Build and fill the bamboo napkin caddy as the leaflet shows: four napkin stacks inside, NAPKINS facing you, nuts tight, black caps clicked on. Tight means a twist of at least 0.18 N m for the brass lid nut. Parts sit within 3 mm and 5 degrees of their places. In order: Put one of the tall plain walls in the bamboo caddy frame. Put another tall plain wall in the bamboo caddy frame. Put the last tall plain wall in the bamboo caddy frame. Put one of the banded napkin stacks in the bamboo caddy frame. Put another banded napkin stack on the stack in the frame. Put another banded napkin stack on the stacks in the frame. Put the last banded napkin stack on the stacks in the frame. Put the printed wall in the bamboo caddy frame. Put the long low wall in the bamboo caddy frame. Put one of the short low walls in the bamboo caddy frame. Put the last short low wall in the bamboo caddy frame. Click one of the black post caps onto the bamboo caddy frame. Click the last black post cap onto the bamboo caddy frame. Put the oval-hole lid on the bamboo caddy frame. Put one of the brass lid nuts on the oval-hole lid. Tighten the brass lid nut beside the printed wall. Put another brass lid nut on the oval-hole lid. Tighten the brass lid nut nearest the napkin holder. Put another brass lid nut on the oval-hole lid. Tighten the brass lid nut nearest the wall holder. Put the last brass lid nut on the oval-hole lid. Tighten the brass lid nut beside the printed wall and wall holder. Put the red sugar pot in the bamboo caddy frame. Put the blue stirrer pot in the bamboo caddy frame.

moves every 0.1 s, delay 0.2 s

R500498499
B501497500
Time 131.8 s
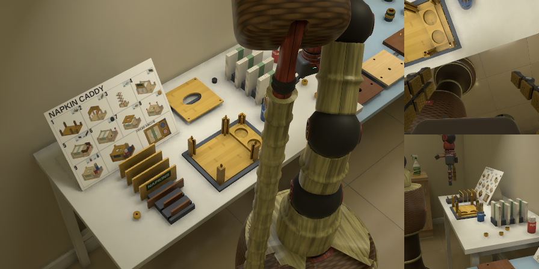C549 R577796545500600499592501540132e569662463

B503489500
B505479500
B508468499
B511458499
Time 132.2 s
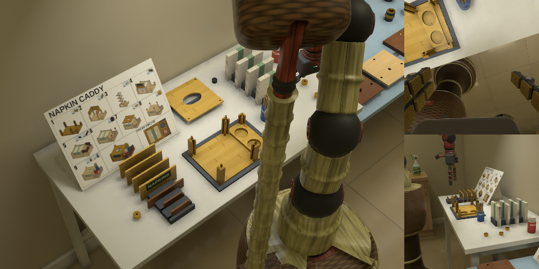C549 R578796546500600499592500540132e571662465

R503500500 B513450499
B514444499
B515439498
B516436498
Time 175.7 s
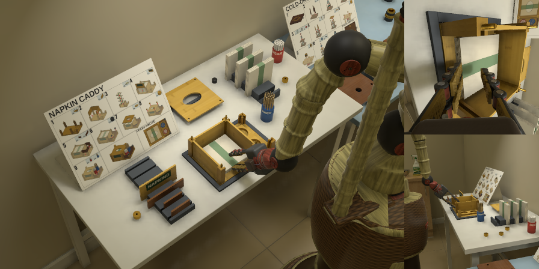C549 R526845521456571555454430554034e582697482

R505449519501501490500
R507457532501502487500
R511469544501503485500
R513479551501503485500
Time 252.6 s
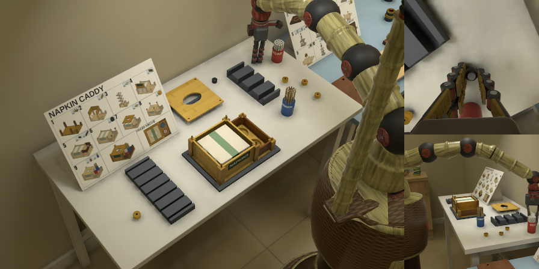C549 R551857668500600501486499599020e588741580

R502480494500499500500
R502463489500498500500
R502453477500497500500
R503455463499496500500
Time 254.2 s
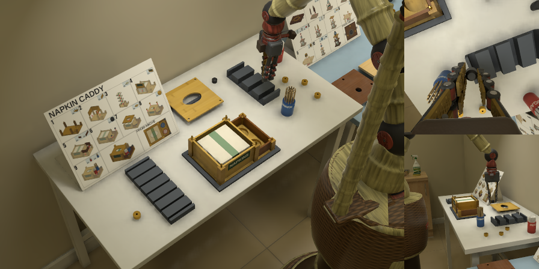C549 R554824602500600502463498593020e594680538

R504497438499494500500
R503500438499494500500
R503506438498494500500
R503513441498494500500
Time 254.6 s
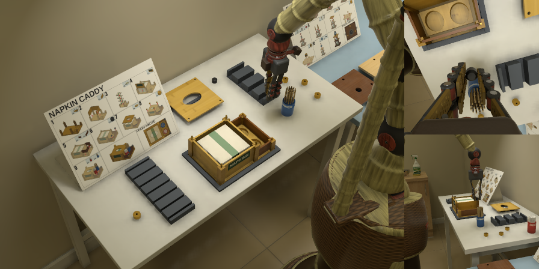C549 R556822575500600502455498589020e597671523

R503522451499495500500
R503529463499495500500
R502531477
R501527489499498500500
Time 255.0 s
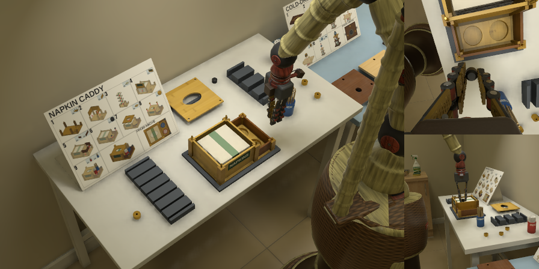C549 R557828551500600501448499585020e596669513

R501515496
hold
hold
hold
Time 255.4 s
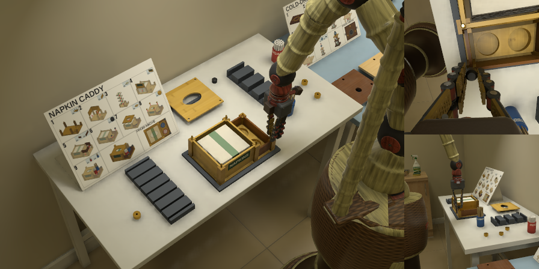C549 R557839545501600500444500583020e589674516

hold
R501503500500500501500
R502507501
R502508500500500501500
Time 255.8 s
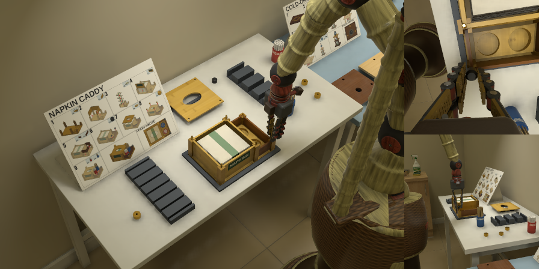C549 R558839545500600500444500583020e589674516

R501506499
R501506499
R501506499
R501508499
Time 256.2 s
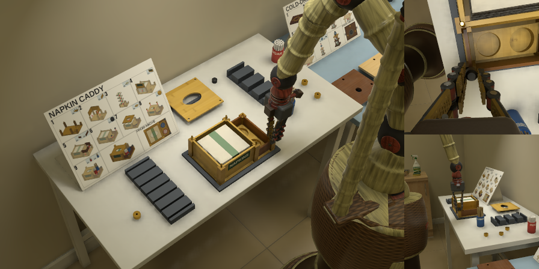C549 R558842545499600500444500583020e587676518

R501510499
R501511499
hold
hold
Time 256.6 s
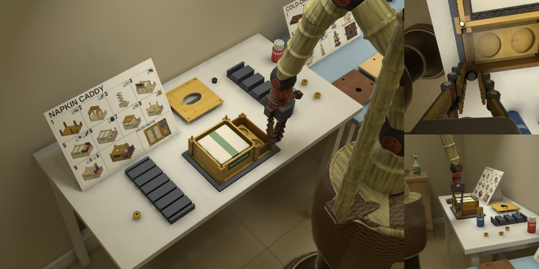C549 R558843545499600500444500583020e586677519

hold
hold
R501506499
R501503499
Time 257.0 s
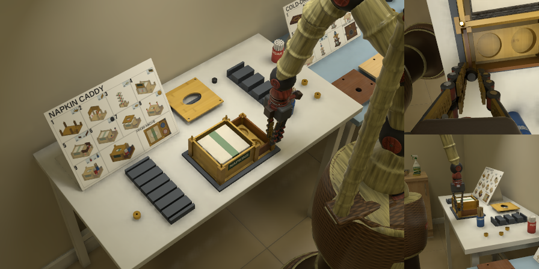C549 R558844545499600500444500583020e586678520

R502499499
R502496499
hold
hold
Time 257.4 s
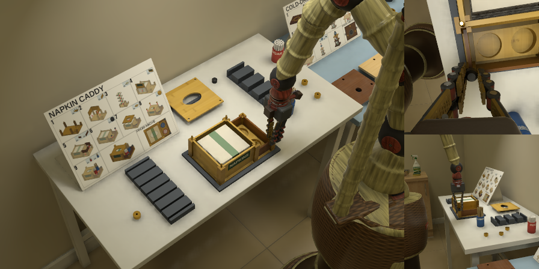C549 R558844545499600499444500583020e586677519

hold
R501496500
hold
R501498500501500501524
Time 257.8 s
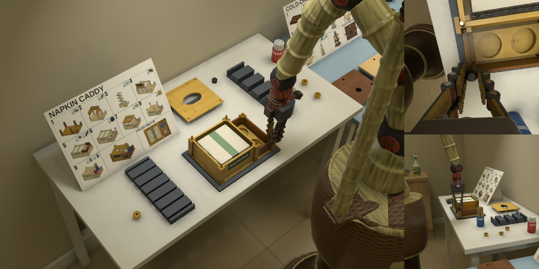C549 R558844545499600500444500583020e587677519

R501501500
R501501500
R501501499
hold
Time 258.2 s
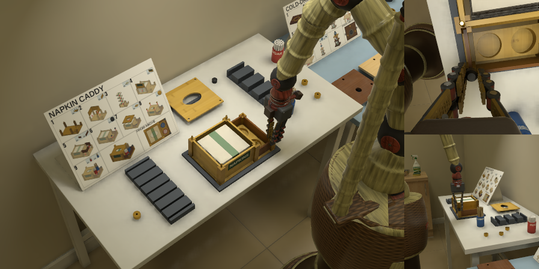C549 R558844545499600500444500583021e587677519

hold
R501491500
R501473501
R499463506500501500500
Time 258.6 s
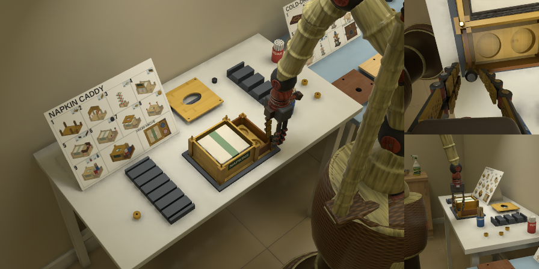C549 R557844545499600501444499583043e587677519

R495467513
R488480526499502499500
R480494539499502499500
R475504548500502500500
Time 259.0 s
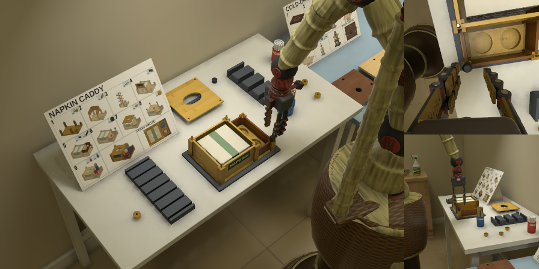C549 R556832548498600501445498584044e593670514

R473510551500503500500
R474511551501503500500
R474511551501503500500
R474511551
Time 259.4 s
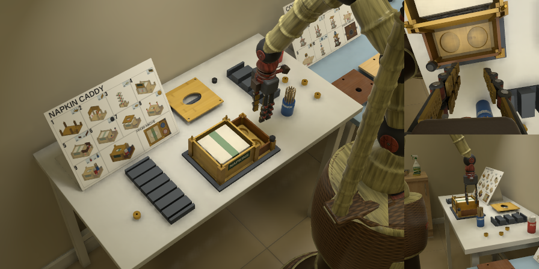C549 R545833567499600499448500586044e587677525

R473511552502502501500
R473512552502503501500
R473512552501503501500
R473512552501503501500
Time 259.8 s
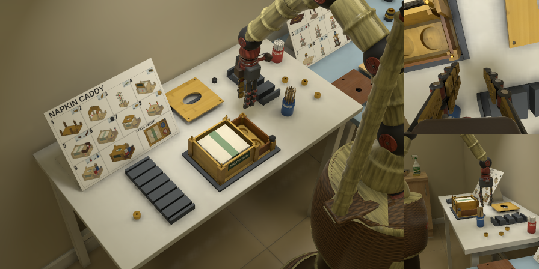C549 R533839590500600499451501587044e579690538

R473512552
R473512552502502500500
R474512551502503500500
R476510547501503501500
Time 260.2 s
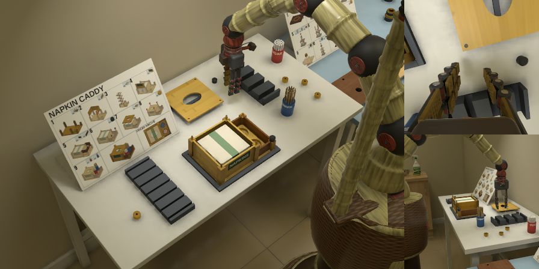C549 R520845613500600499455501589044e572706551

R480508539
R486505526
R495501510
hold
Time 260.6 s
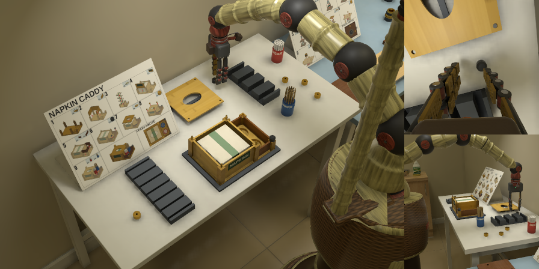C549 R509850633501600499458502591044e566728561

R501496499
Re497505504
hold
hold
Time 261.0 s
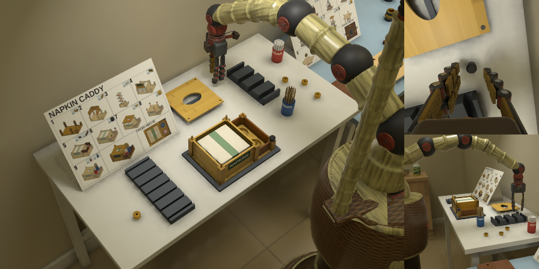C549 R508850636500600500458500591044e565731562

hold
hold
R502497498
R502497498
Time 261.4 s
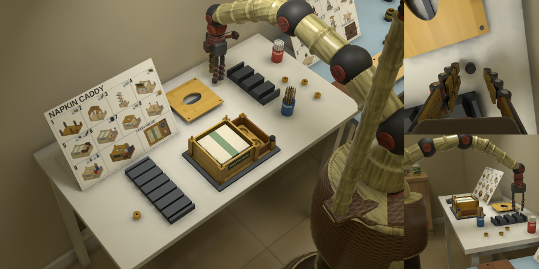C549 R507851636500600500458500591044e565731563

hold
hold
hold
R501511498
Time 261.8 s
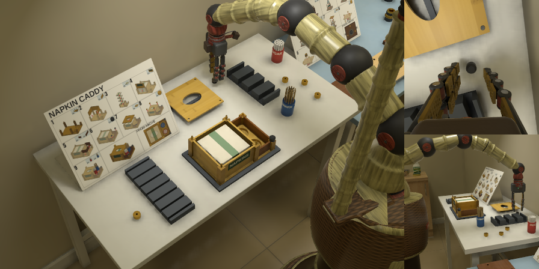C549 R508850636500600500458500591044e565730562

R500521498501501500500
R500518498
hold
hold
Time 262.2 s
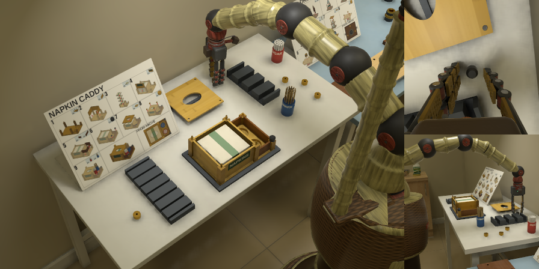C549 R507857635500600500458500591044e564734563

hold
R502498499500500500460
R501499499500500500460
R501499499500500500460
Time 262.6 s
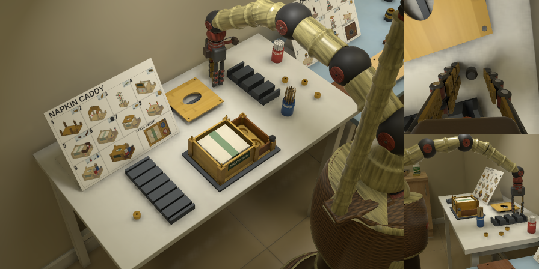C549 R507857635500600501458499591044e564734563

hold
hold
R502497499500500500461
hold
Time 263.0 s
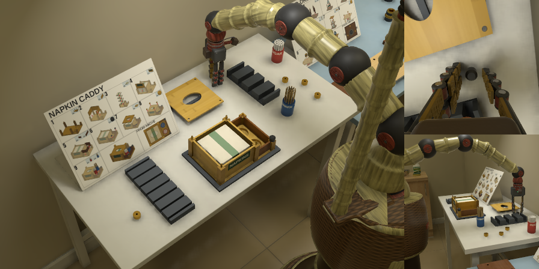C549 R507857635500600501458499591035e564734563

hold
hold
hold
R502496498
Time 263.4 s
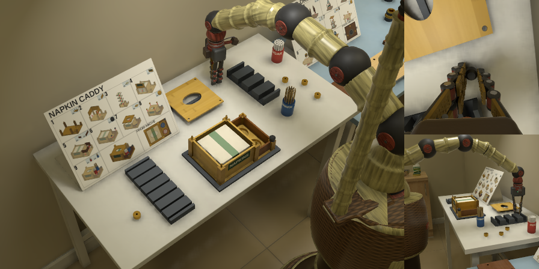C549 R507857635500600501458500591020e564734563

R504485492
R508473483500499501500
R513465470500497501500
R519467457499497500500
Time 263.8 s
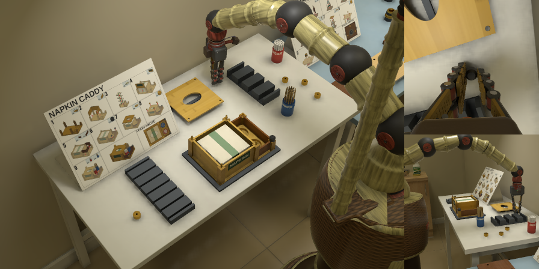C549 R508854633500600501458499591020e564731562

R521472450499497499500
R522477447499496499500
R522481447499496499500
R523483446498496500500
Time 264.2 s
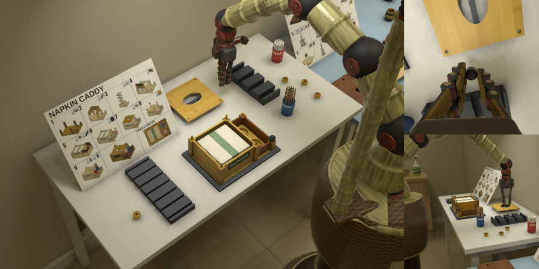C549 R516841615499600502454498589020e570709552

R524485445498496500500
R523488445499496500500
R521494449499496499500
R519501456498496499500
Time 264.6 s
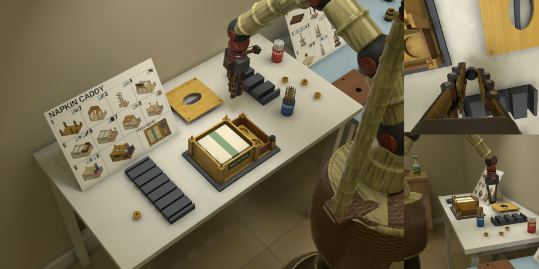C549 R526835592498600501449498586020e576691539

R513509470
R507514484499499500500
R504510494
hold
